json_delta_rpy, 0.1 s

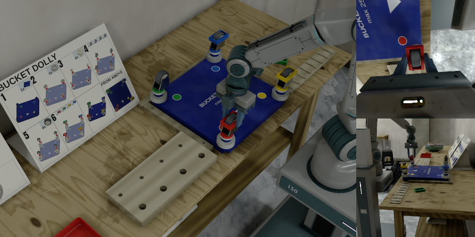R 201 -299 129, 0 -1 -100, 1 100 -1, 40. Base. Camera 1075 273 1200, -51 -47 -72, -68 73 1

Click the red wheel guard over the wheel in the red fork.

{"arm": {"position": {"x": 0.6, "y": -0.3, "z": -0.9}, "grip": 0.24}}
